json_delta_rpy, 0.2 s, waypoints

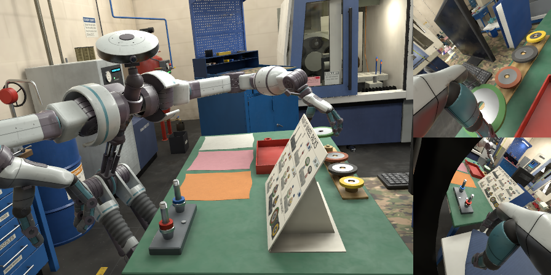R 583 -656 227, 0 -1 -100, 32 95 -1, 58, tips 21 18 154, 30 97 155, 6 97 155. L 750 478 113, 0 0 -100, -100 0 0, 117, tips 22 13 152, 30 -125 155, 5 -122 155. Base. Camera 1184 -946 546, -57 77 -28, 82 57 -11

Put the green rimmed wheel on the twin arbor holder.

{"right": {"position": {"x": -0.3, "y": -0.2, "z": -0.1}, "thumb": {"thumb_x": 0.1, "thumb_y": -0.2, "thumb_z": 0.0}, "index": {"index_x": 0.0, "index_y": 0.2, "index_z": 0.0}, "middle": {"middle_x": 0.0, "middle_y": 0.1, "middle_z": 0.0}}, "left": {"position": {"x": -24.5, "y": -24.7, "z": 20.1}, "rotation": {"roll": 0.1, "pitch": 0.3, "yaw": -2.0}, "grip": 0.86, "thumb": {"thumb_x": -0.2, "thumb_y": -28.4, "thumb_z": 5.1}, "index": {"index_x": -1.0, "index_y": 14.4, "index_z": 3.1}, "middle": {"middle_x": 0.7, "middle_y": 15.1, "middle_z": -0.2}}}
